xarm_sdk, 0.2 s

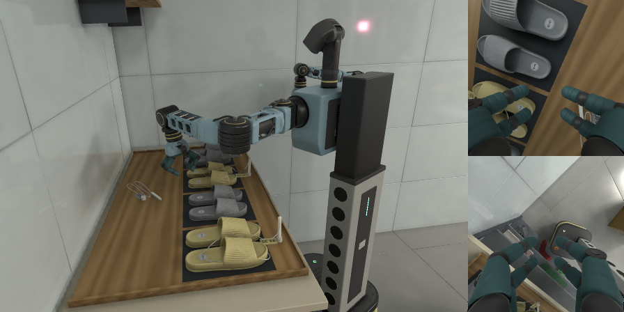R 397 -245 200, 1 0 -100, -94 -34 -1, 27, tips 18 -21 131, 19 22 131, -19 21 131, -19 -21 131. L 281 534 124, -10 -11 -99, 16 98 -13, 41, tips 19 27 112, 19 -30 115, -19 -29 113, -19 28 113. Base. Camera -667 1030 599, 74 -57 -37, -62 -78 -3
right.set_servo_cartesian([396.9, -244.8, 200.1, -179.6, -0.1, -70.4])
right.set_gripper_position(204)
right.move_thumb(18.5, -21.3, 131.2)
right.move_index(18.6, 21.7, 130.9)
right.move_middle(-18.6, 20.9, 131.0)
right.move_ring(-18.6, -20.8, 131.0)
left.set_servo_cartesian([280.5, 534.0, 123.5, -172.6, -4.6, 170.0])
left.set_gripper_position(310)
left.move_thumb(18.6, 27.1, 111.8)
left.move_index(18.6, -29.9, 114.8)
left.move_middle(-18.6, -28.6, 113.0)
left.move_ring(-18.6, 28.5, 113.5)
base.move(0.0, 0.0, 0.0)

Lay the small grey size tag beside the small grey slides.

right.set_servo_cartesian([397.0, -244.8, 200.1, -179.7, -0.1, -70.4])
right.set_gripper_position(201)
right.move_thumb(18.5, -21.9, 131.2)
right.move_index(18.6, 21.7, 131.0)
right.move_middle(-18.6, 21.5, 131.2)
right.move_ring(-18.6, -21.4, 131.2)
left.set_servo_cartesian([298.3, 552.4, 122.7, -173.3, -1.1, 143.0])
left.set_gripper_position(199)
left.move_thumb(18.6, 18.1, 108.8)
left.move_index(18.6, -21.9, 108.8)
left.move_middle(-18.6, -20.6, 109.0)
left.move_ring(-18.6, 20.5, 108.5)
